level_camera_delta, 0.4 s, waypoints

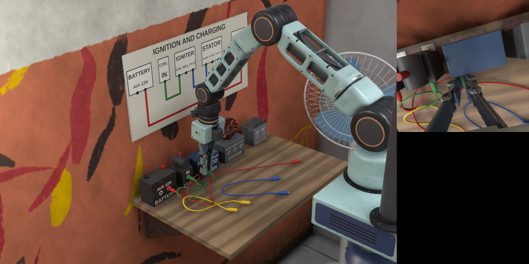R -19 937 1557, -8 99 7, 69 0 73, 10. Base. Camera 986, -2 46 89, 100 5 0

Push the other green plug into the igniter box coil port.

R490498511503500503490 B500500500
